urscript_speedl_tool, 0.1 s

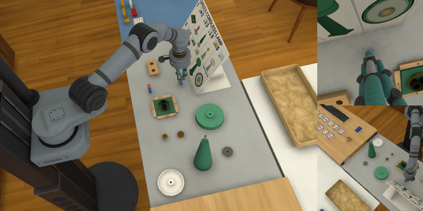R 2 1193 897, 0 100 0, 67 0 -75, 17. Camera 1244, -8 85 52, 100 10 0

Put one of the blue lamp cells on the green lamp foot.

speedl(in_tool([-0.102, 0.020, -0.057, 0.00, 0.01, -0.40]), a=5)
rq_move(237)
